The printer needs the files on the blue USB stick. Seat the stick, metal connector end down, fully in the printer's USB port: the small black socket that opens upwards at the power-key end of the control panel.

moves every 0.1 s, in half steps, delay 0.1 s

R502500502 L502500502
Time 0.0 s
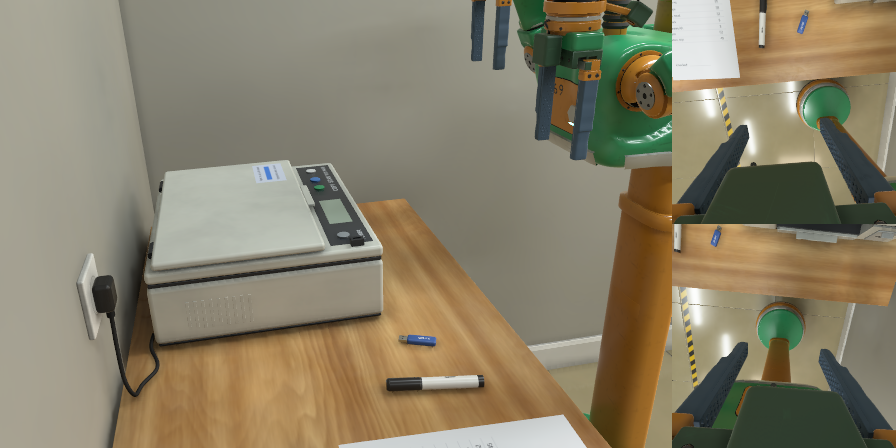C523 R558550521500600500481500598080e579505565 L568564447500600501481499598080e616519443

R502504502 L502504502
R502514502e500514500 L502514502e498514500
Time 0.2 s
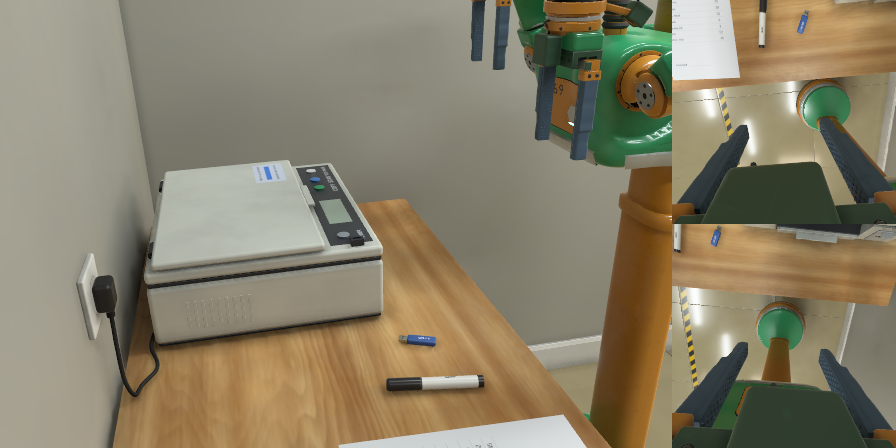C523 R558550521500600500481500598080e579505565 L568564447500600501481499598080e616519443

R501528504e500530500 L502526502e498528502
R501540504e500542500 L502538502e500540500
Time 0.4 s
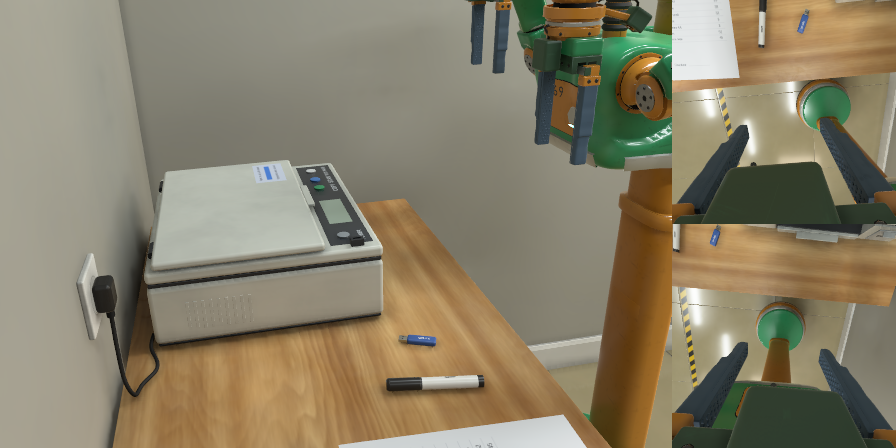C523 R558553521500600500481500598080e579508565 L568567447500600501481499598080e616522443

R502548502e498544502 L502548502e500546498
R502552502e498544502 L501552504e500546496
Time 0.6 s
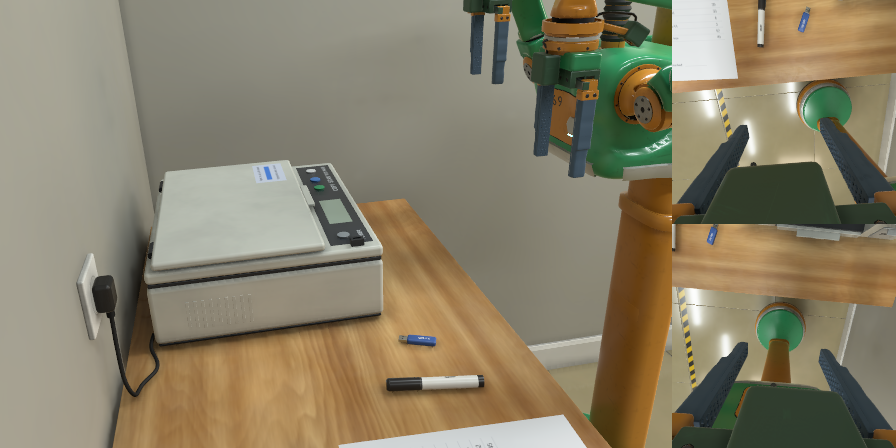C523 R558557521500600500481500598080e579511565 L568571447500600501481499598080e616524443

R502546502e498542502 L501544504e500544498
R503540504e500542500 L502538502e500540500
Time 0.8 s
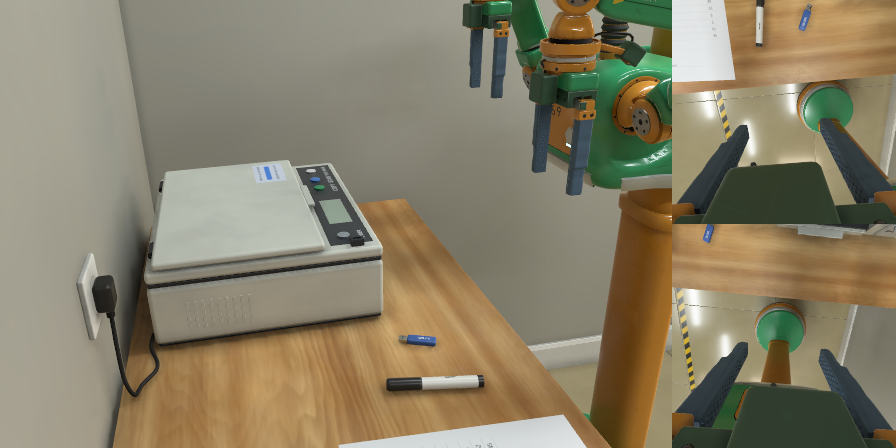C523 R558564521500600500481500598080e578517566 L568578447500600501481499598080e616531443

R504540502e500542498 L502538502e500540500
R502540502e500542498 L502540502e500540500
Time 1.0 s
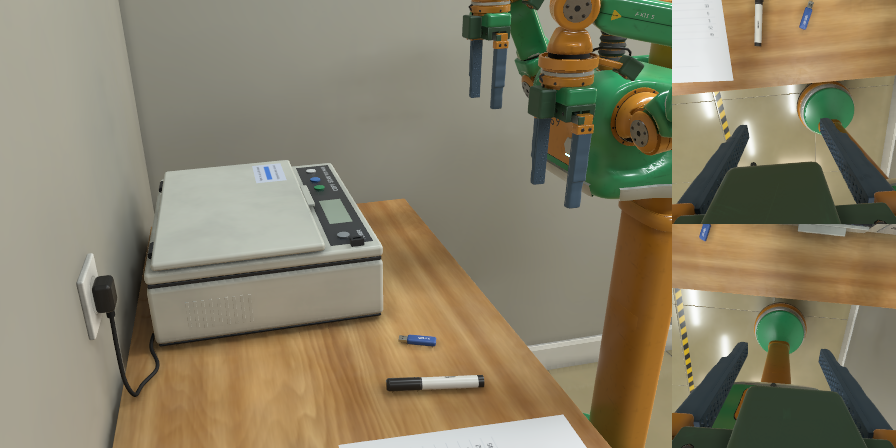C523 R558568521500600500481500598080e578522566 L568582447500600501481499598080e616536443

R502540502e498542498 L502540502e500540500
R502540502e498542500 L502540502e500542500
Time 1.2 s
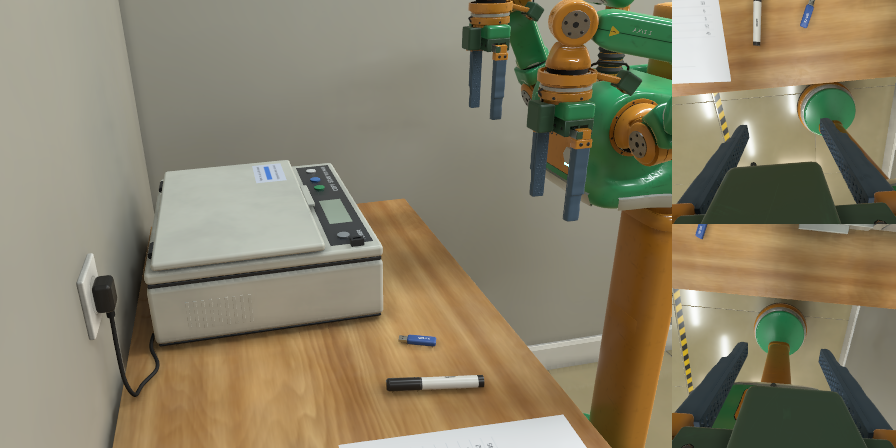C523 R558572521500600500481500598080e578526566 L568587447500600501481499598080e616540443

R502542502e500542500 L502540502e500542500
R501540504e500542498 L502538502e500540500
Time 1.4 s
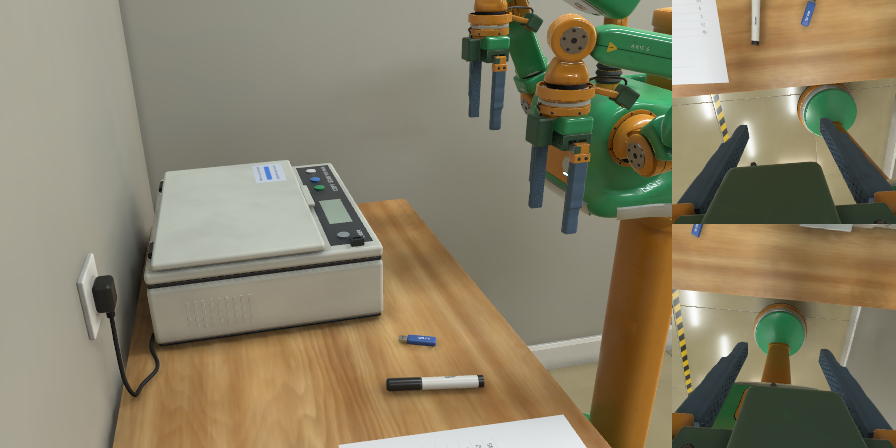C523 R558576521500600500481500598080e578529566 L568590447500600501481499598080e616542443

R501540504e500542498 L502538502e500542500
R502536502e500542496 L502536502e498540502
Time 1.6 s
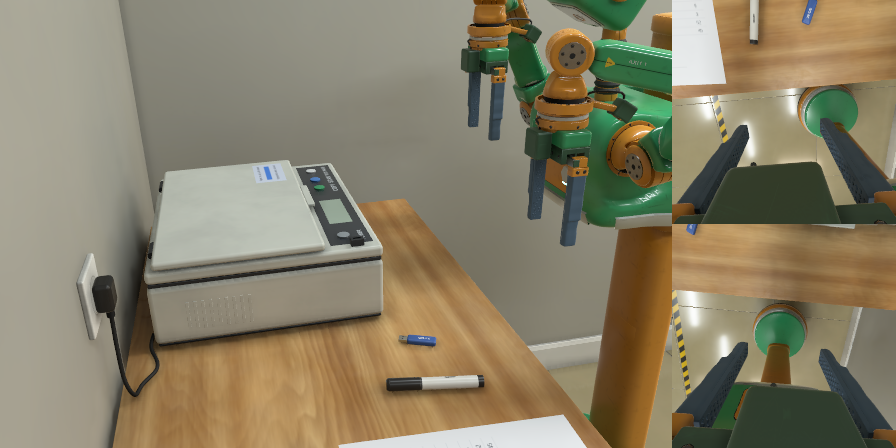C523 R558581521500600500481500598080e578535566 L568595447500600501481499598080e616549443

R502526502e501540492 L502526502e498534504
R502512502e501524494 L502512502
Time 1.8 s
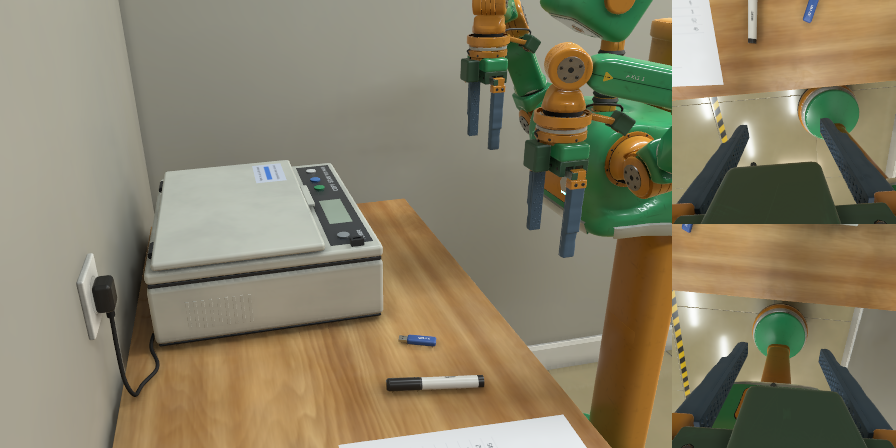C523 R558584521500600500481500598080e579540565 L568599447500600501481499598080e616553443

hold
hold
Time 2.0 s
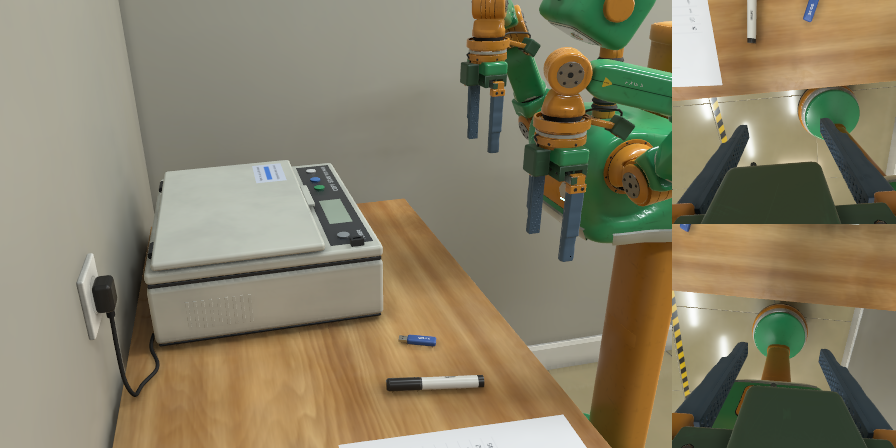C523 R558585521500600500481500598080e579541565 L568599447500600501481499598080e616554444

hold
L502500502
L502500502500500500494
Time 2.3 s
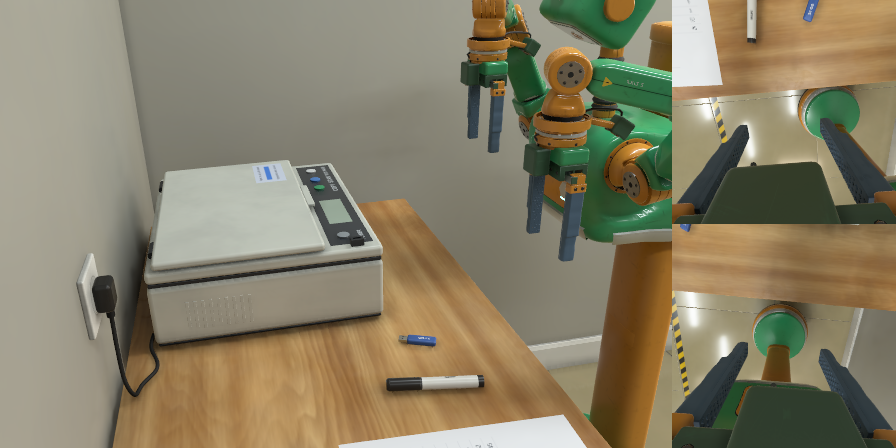C523 R558585521500600500481500598080e579540565 L568599447500600501481499598080e616554443

L494508503500502502500
L483520506498506504491
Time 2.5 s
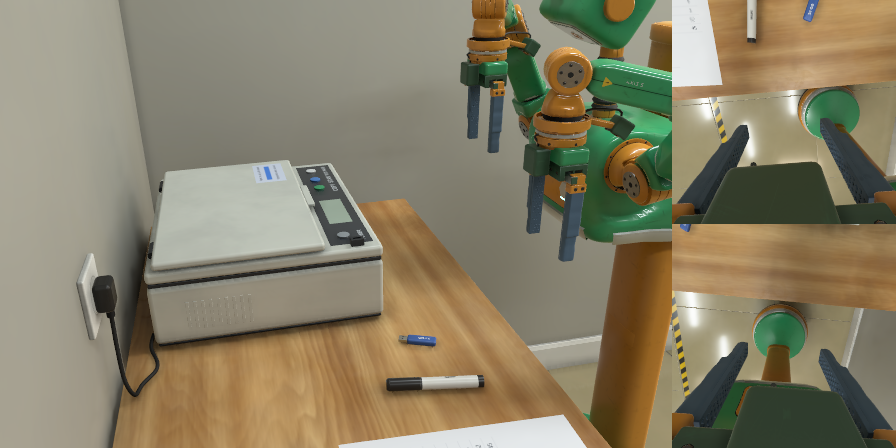C523 R558585521500600500481500598080e579540565 L568599447500600501481499598074e615554443

L471534508497510508500
R502500502 L458544513499514512494
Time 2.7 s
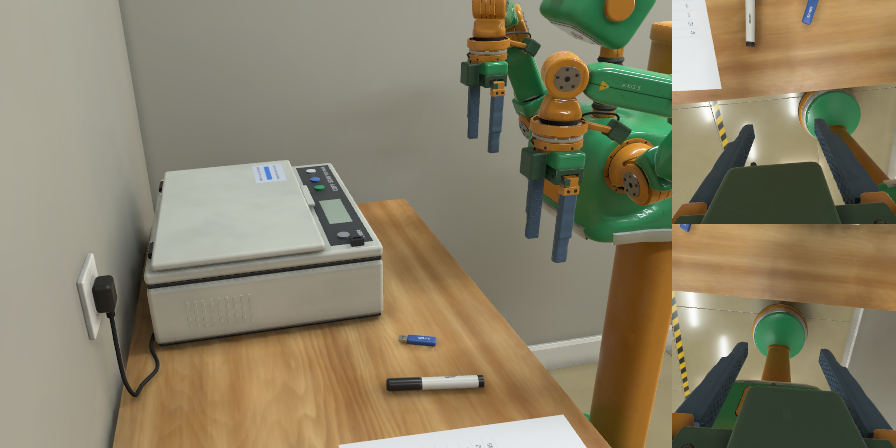C523 R558585521500600500481500598080e579540565 L565602447498600500484500599067e614554443

L444558515500518514500
L433568518500520516494
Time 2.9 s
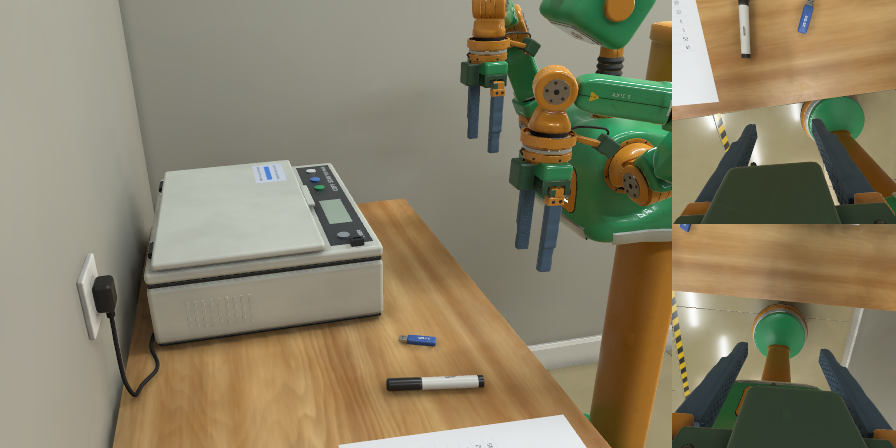C523 R558585521500600500481500598080e579540565 L560607448494600500489500599061e612556442

L427576519500522518500
L425576521500524520494
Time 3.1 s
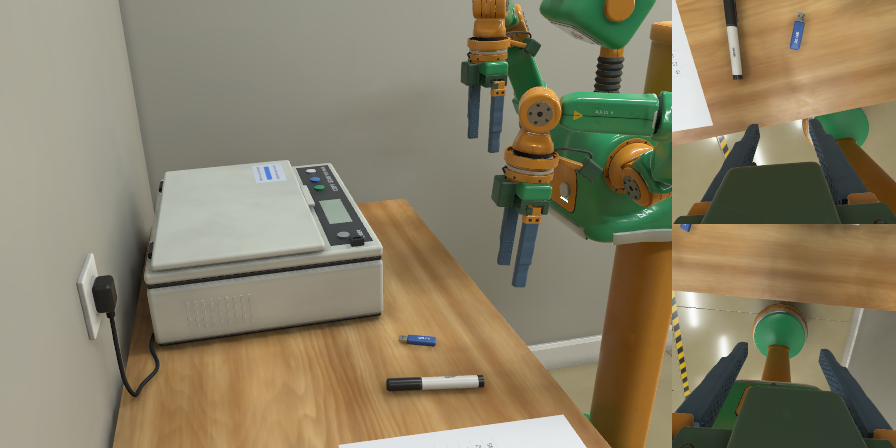C523 R558585521500600500481500598080e579540565 L552615450489599500496500600055e607558442

L425574521501524522500
L427572521503524521493
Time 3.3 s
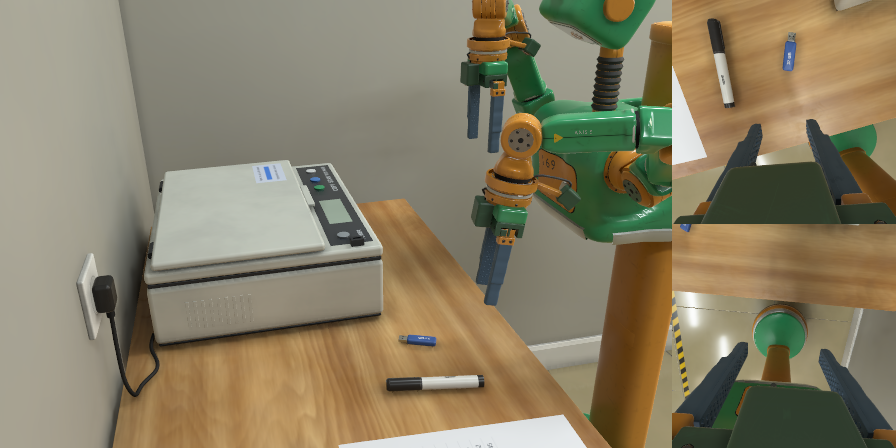C523 R558585521500600500481500598080e579540565 L546622451484599500503500600049e605559442

L437562518504520519500
L450550516502516516494
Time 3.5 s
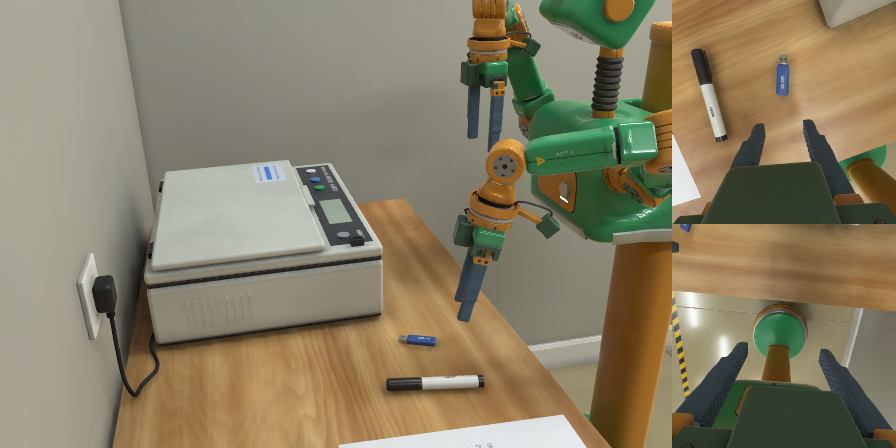C523 R558585521500600500481500598080e579540565 L536631454477597504514499599042e598563442

L464536512501512512500
L477524509501510508500
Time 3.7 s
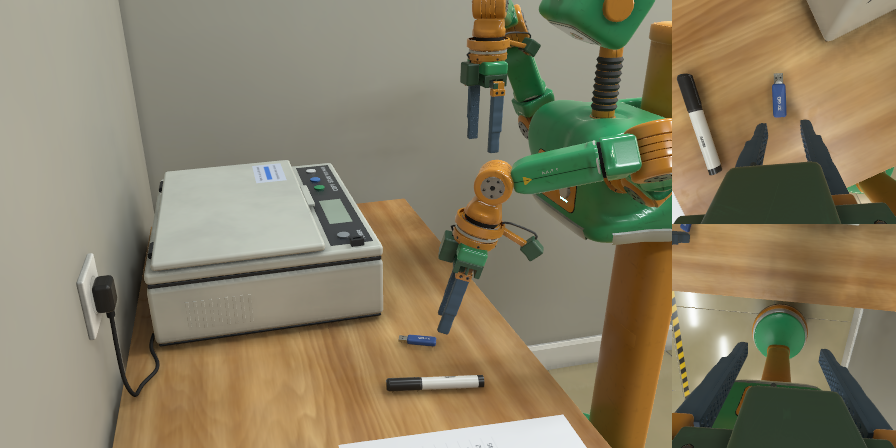C523 R558585521500600500481500598080e579540565 L531636455472596505519500598036e595565442

L487510504
L496502501
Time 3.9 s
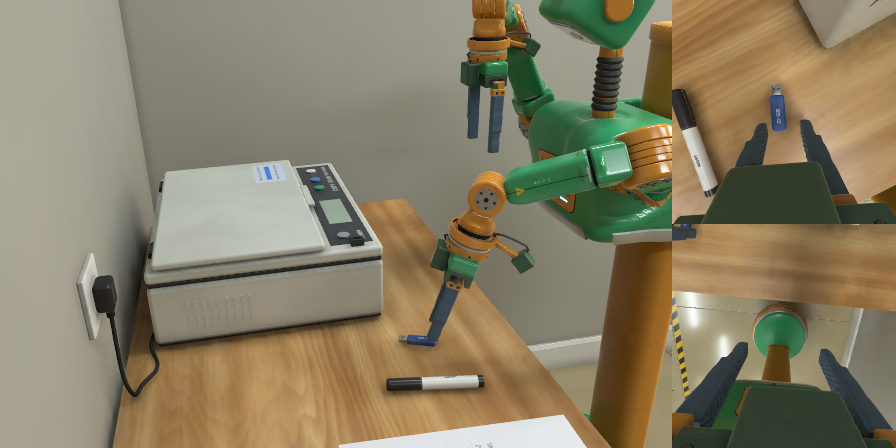C523 R558585521500600500481500598080e579540565 L529638455471595506521500598036e594566442

L500500502
hold
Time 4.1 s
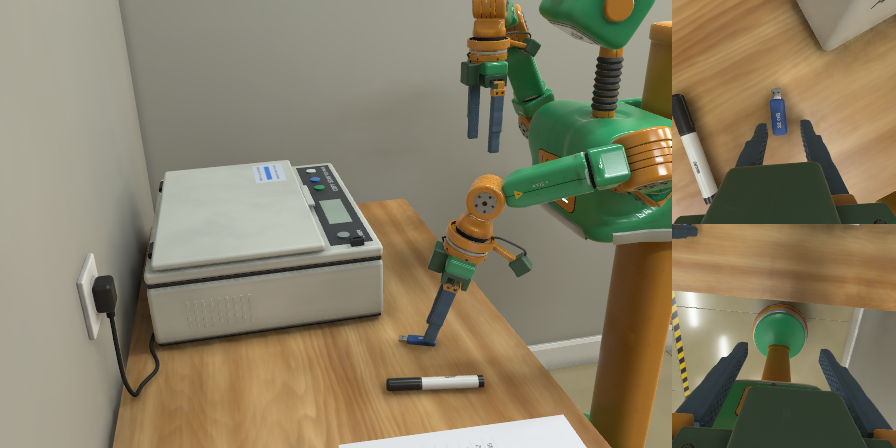C523 R558585521500600500481500598080e579540565 L528639455470595507522500598036e594567442

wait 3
L504498502
hold
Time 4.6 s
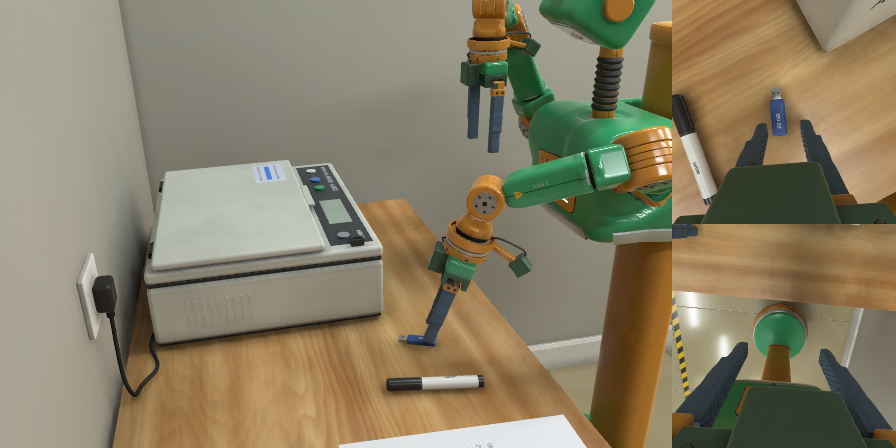C523 R558585521500600500481500598080e579540565 L529639455470595507522500598036e594567442

hold
hold
L498504498
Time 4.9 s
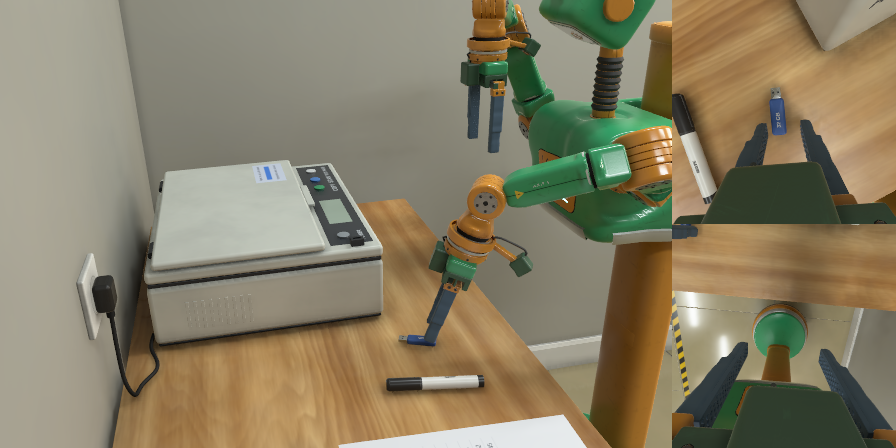C523 R558585521500600500481500598080e579540565 L529639455470595507522500598036e594567442

L495508495500498502500
L495510495
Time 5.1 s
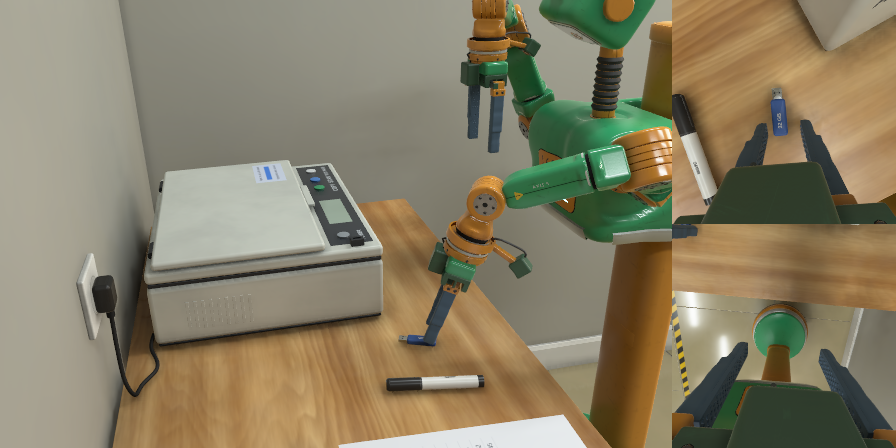C523 R558585521500600500481500598080e579540565 L528639455470595507522500598036e594567442

L498510498
L500512500500500500500
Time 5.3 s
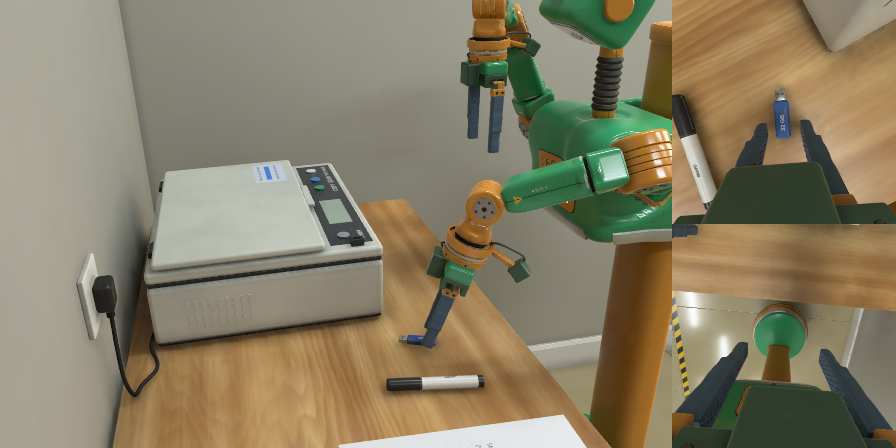C523 R558585521500600500481500598080e579540565 L528641454469595507521500598036e593568442

L502512502500500500493
L502510502
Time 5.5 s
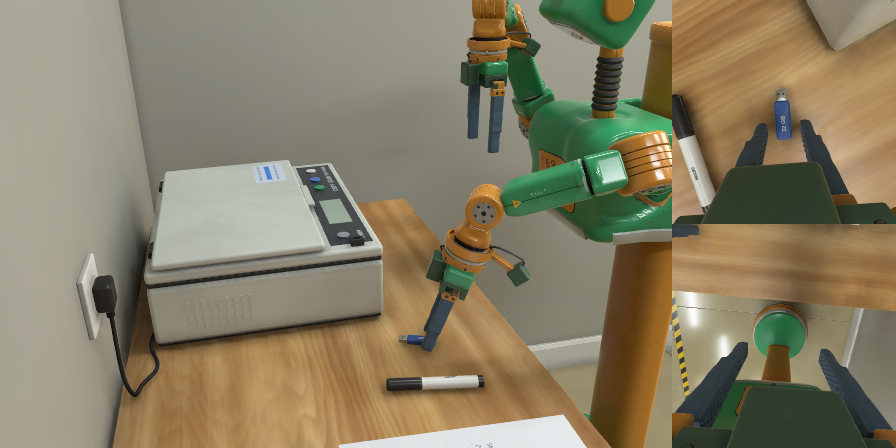C523 R558585521500600500481500598080e579540565 L528642454469595507521500598029e593568442

L502506502
hold
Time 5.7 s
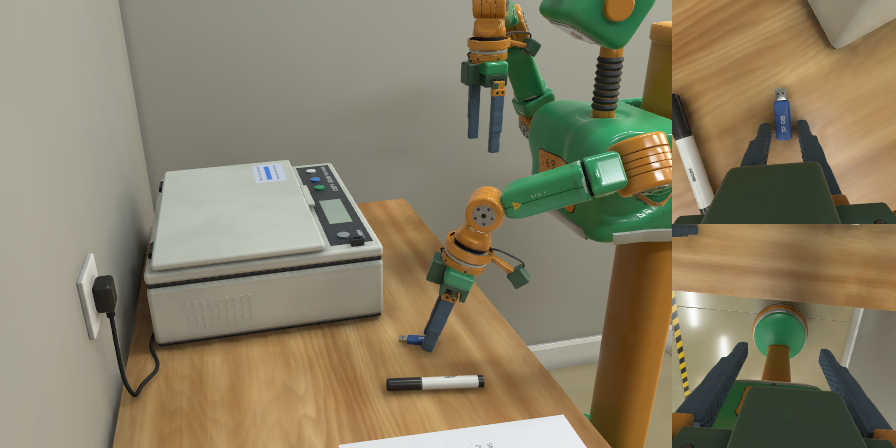C523 R559585521500600500481500598080e579540565 L528643454469595506521500598029e592568442

hold
L502506502500500498471
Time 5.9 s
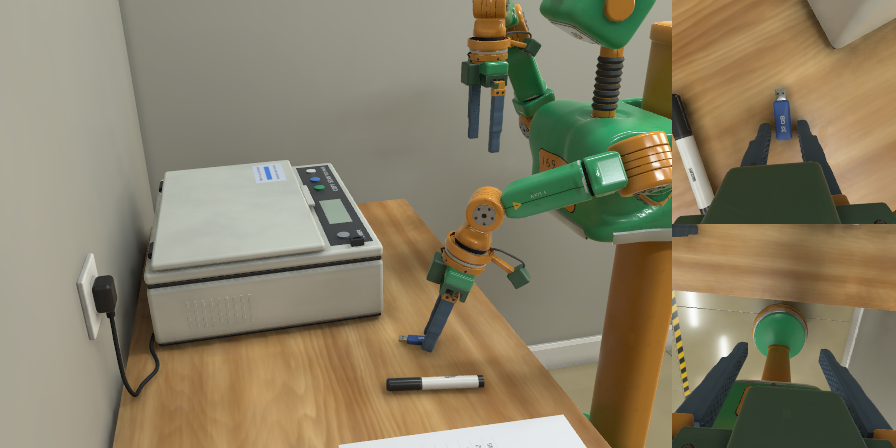C523 R558585521500600500481500598080e579540565 L528643454469595506521500598029e592568442

hold
hold
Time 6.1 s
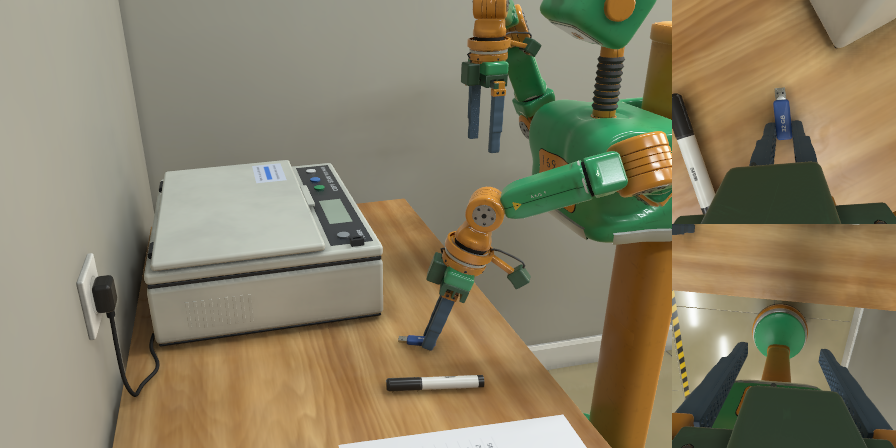C523 R558585521500600500481500598080e579540565 L528643454469595506521501598017e592568442

hold
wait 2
R493502491492504501495 L501488506500504502500
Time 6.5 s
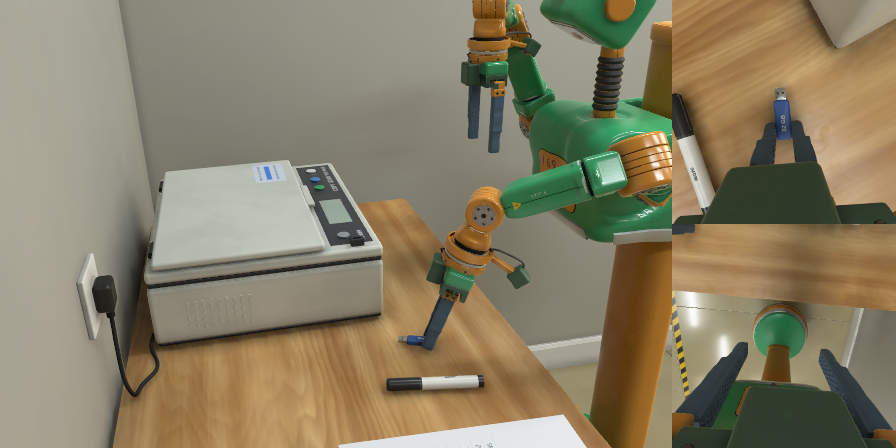C523 R558585521500600500481500598080e579540565 L528643454469595506521501598017e592568442

R485504478484508502489 L499470506499510508500
R474504463474512501500 L498450504498520520500
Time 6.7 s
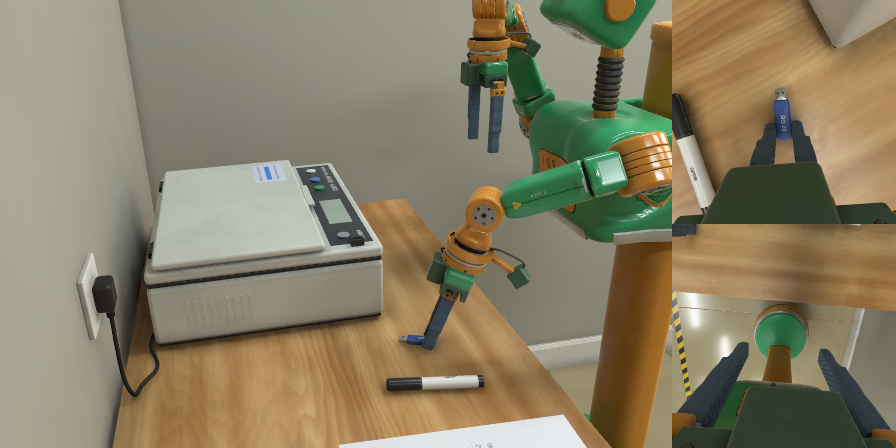C523 R557585519499600496483503598069e578541566 L527641454468595506523501597017e594568441

R468504448466518502495 L498436502494530530500
R460504435456522501500 L496424501489540539500
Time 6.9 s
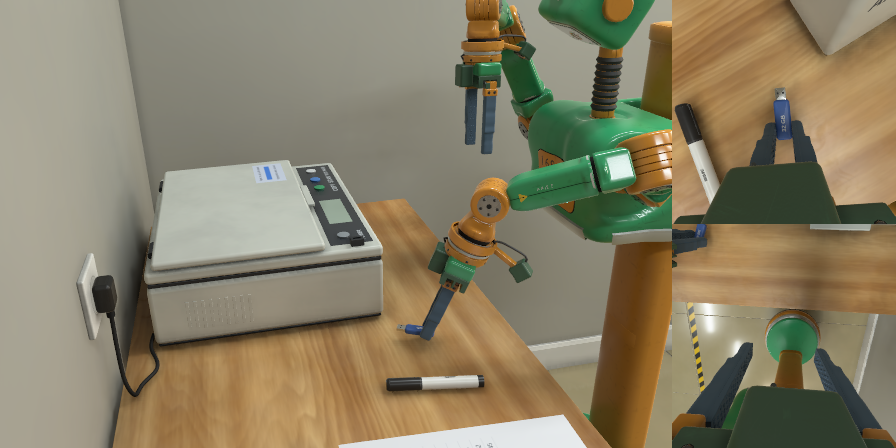C523 R554586514499599486488514598064e576542567 L527635454461592509531505595017e600567439

R451504425448524498494 L492418503484544546500
R445504421444526495500 L492418503478544550500
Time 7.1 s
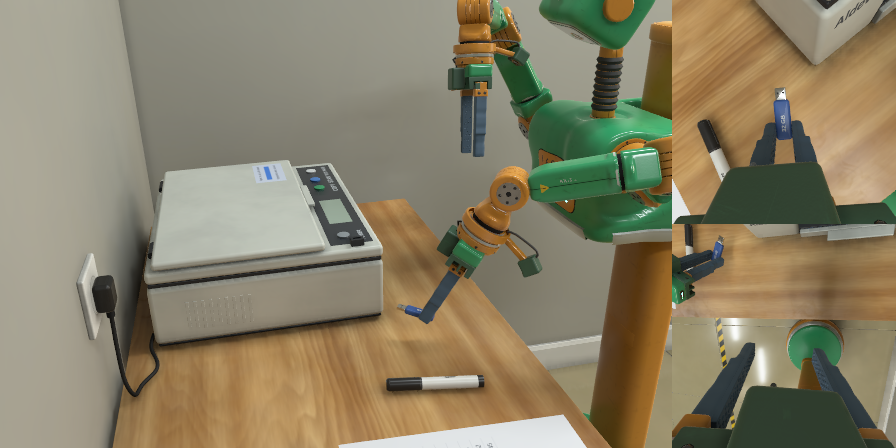C523 R549586507497595470496530595058e573543569 L526627454448585512544515588017e607569435

R444502418442526495495e469520520 L492420503475544551500
R443500420442524493500e466524516 L494424503471540553500
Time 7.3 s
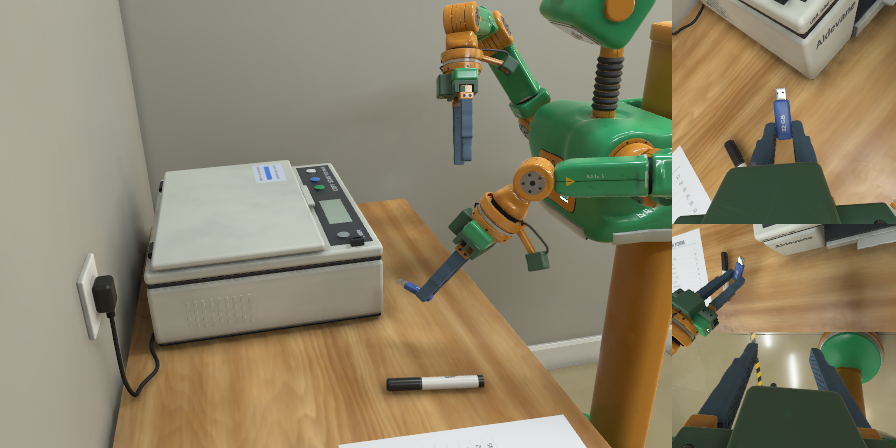C523 R543587498496587452506548587053e569545571 L525618455435575514554531578017e614573433

R443500420443522489494e459534509 L494424503469536555500
R445498423443520487500 L494426503467534554500
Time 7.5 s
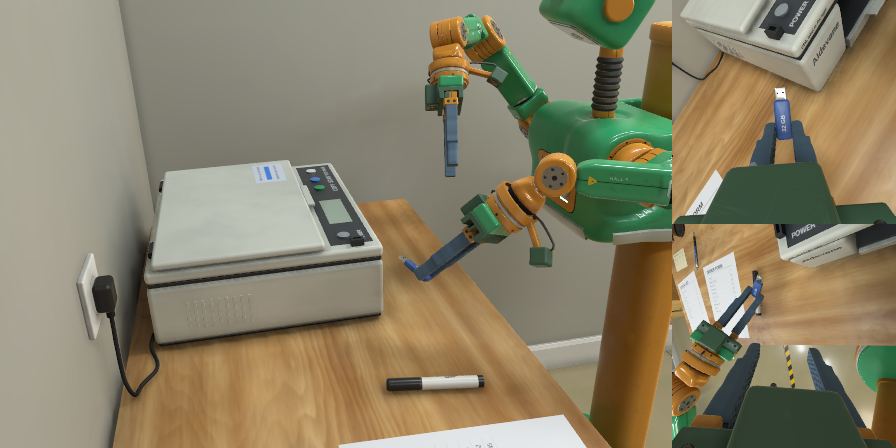C523 R537587489494576435515565575047e565549572 L524610455424563517556550566017e619578431

R447498427443518487495 L496430503465530554500
R453496438449516488500 L498440504468522548500
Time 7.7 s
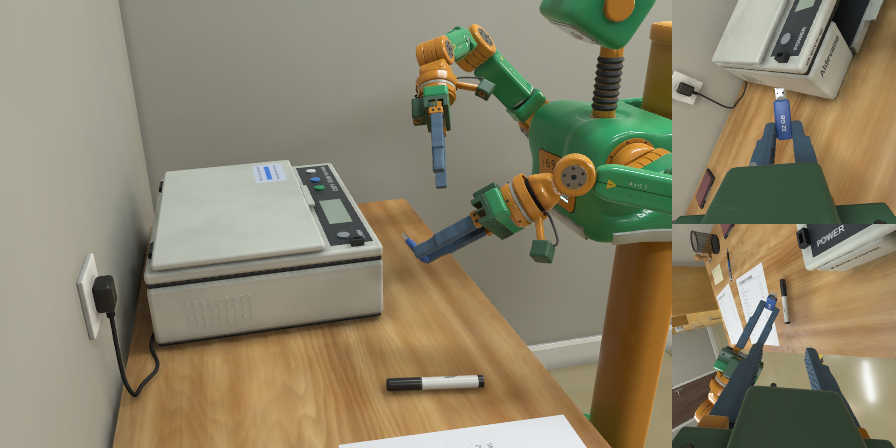C523 R533587482494566425521575563047e562551572 L524604455417552519553564555017e621581431

R462496451459512489494 L498450502473516539500
R474496467471508492500 L500464502480510528500
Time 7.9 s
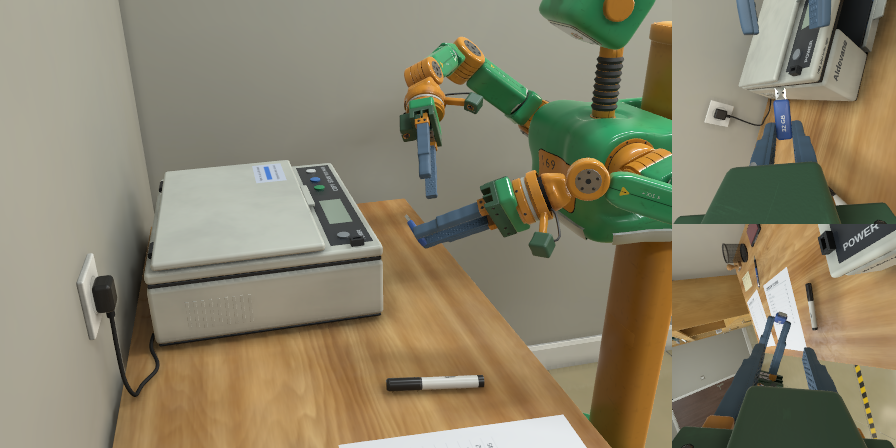C523 R526587474492548413530585544036e556560571 L523596455409537521542582539017e625588430

R483498478480504496500 L502476502488506519500
R493498489488502497500 L502488502495502509500
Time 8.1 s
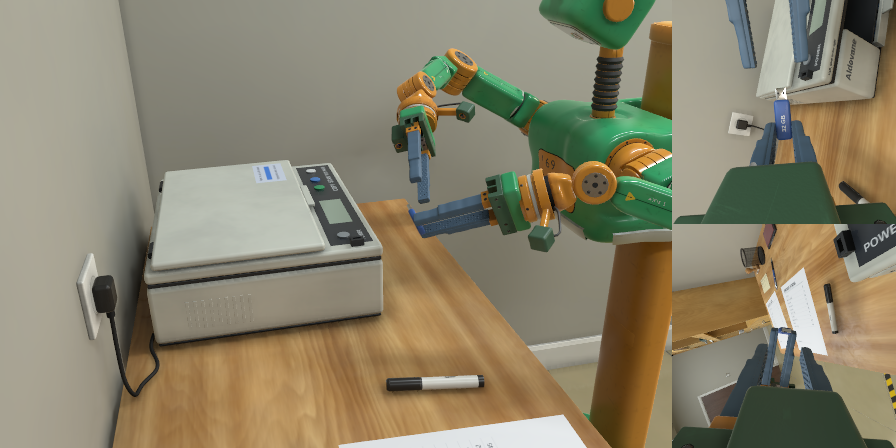C523 R524587471491542409532587537036e555562570 L523593455407531522537587533017e625589430

hold
hold
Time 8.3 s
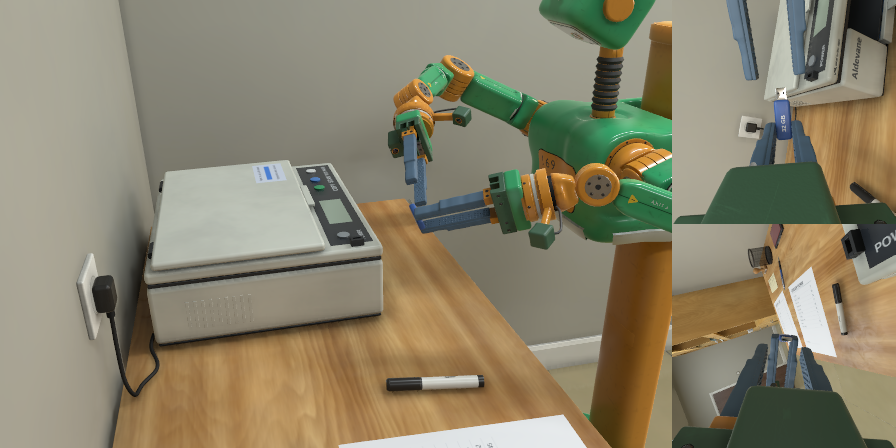C523 R523587469491537408534588532036e553564570 L523592455406528522533589531017e626590430

R501500504
hold
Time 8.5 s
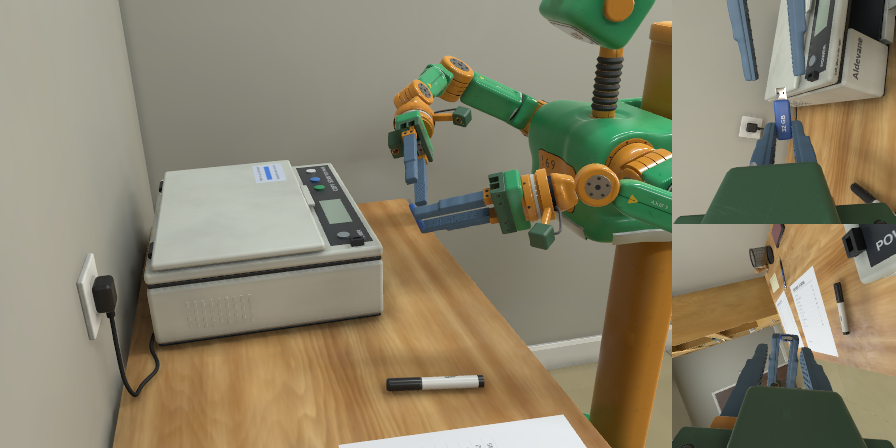C523 R523587470491537408534588532036e553564570 L523592455406528522534589531017e626590430

R500504496
R496510487
R493516475498500500500
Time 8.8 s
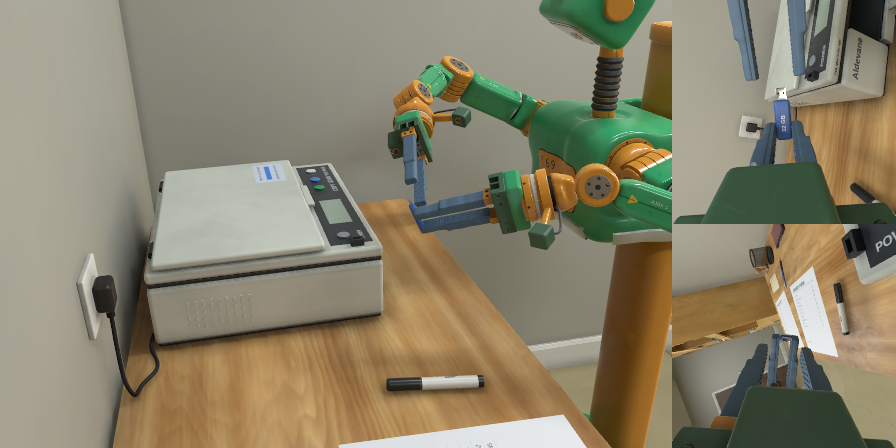C523 R523588469491537408534588532036e553565568 L523592455406528522534589531017e626590430

R492520465
R495518463498502500493
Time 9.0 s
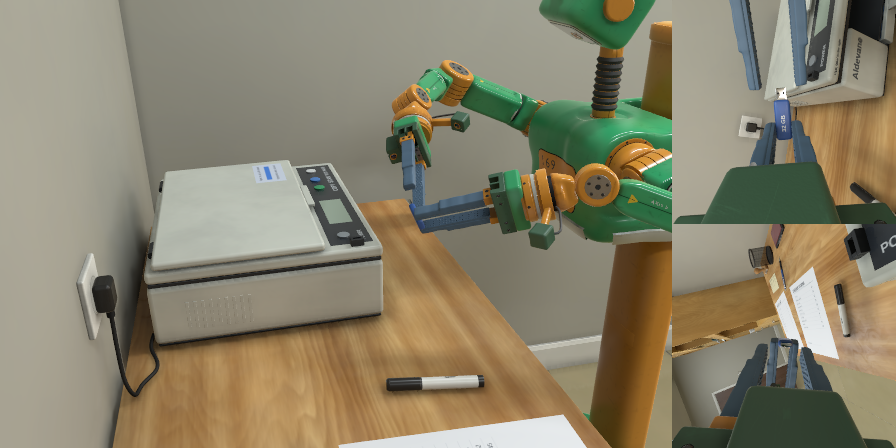C523 R522590465491537407534588532036e552568564 L523592455406528522534589531017e626590430

R498512471
R500506484
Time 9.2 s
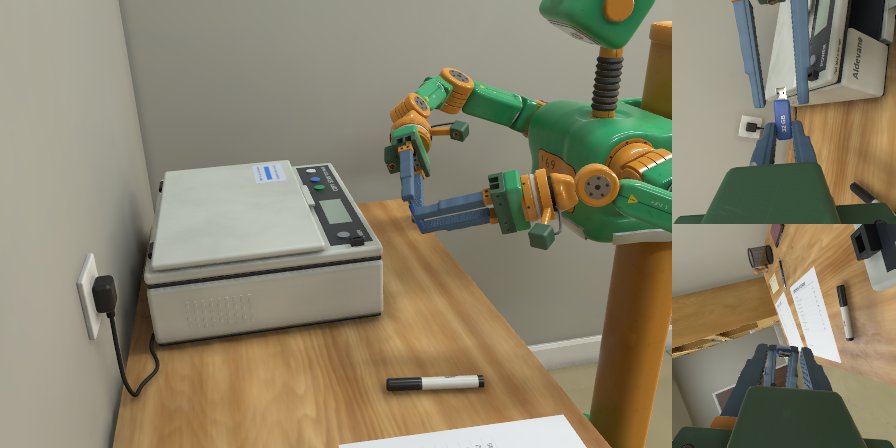C523 R521592461491536407535588531029e553570560 L523592455406528522534589531017e626590430

R502502496
hold
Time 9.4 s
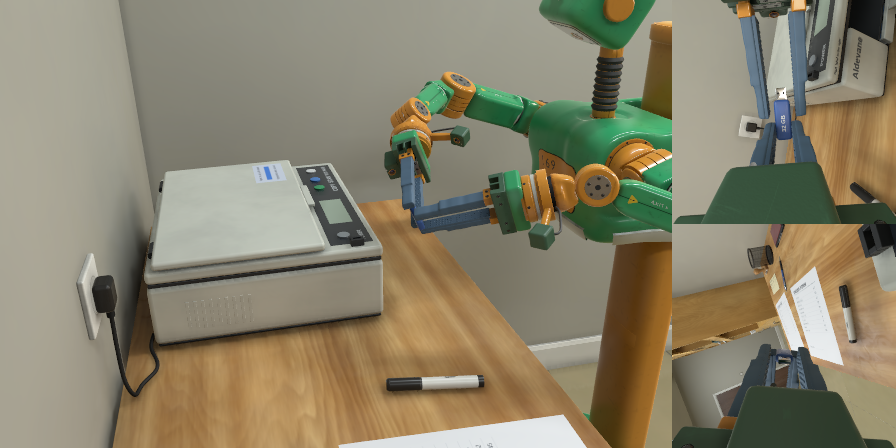C523 R521592459491536407535588531029e553570559 L523592455406528522534589531017e626590430

hold
R502500502500500500471
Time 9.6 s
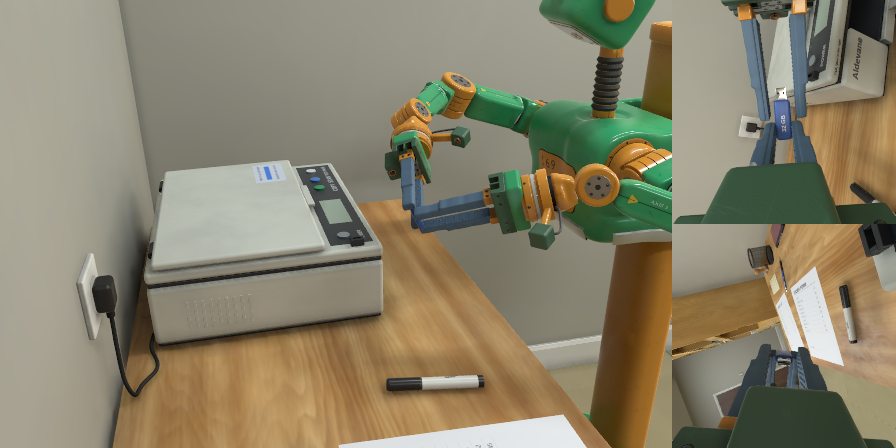C523 R521592459491536407535588531029e553570559 L523592455406528522534589531017e626590430

hold
hold
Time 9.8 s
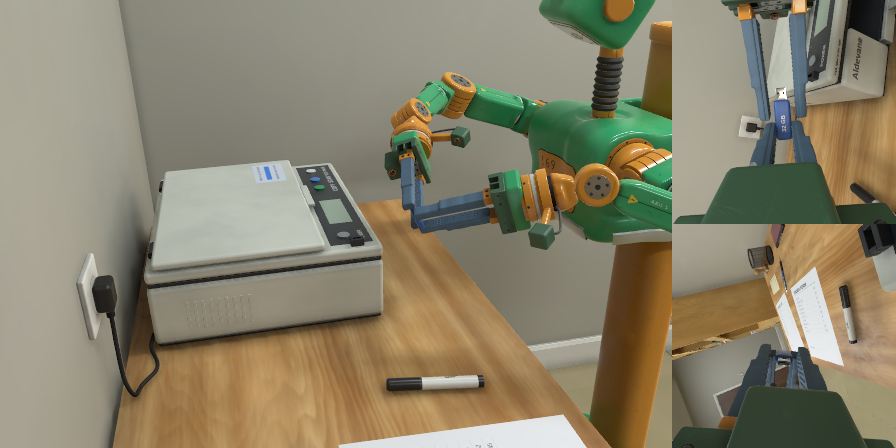C523 R521592459491536407535588531017e553571559 L523592455406528522534589531017e626590430

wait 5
R503498504
hold
hold
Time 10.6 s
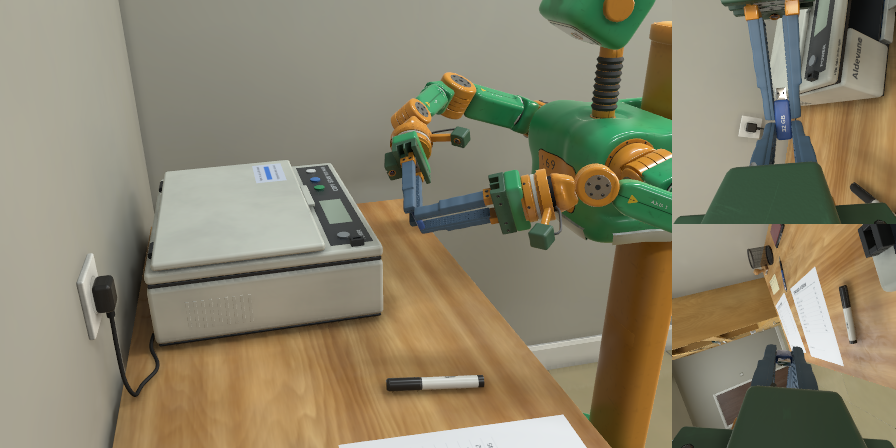C523 R521592459491536407535588531017e553570559 L523592455406528522534589531017e626590430

R503500504 L502500502498500500519
hold
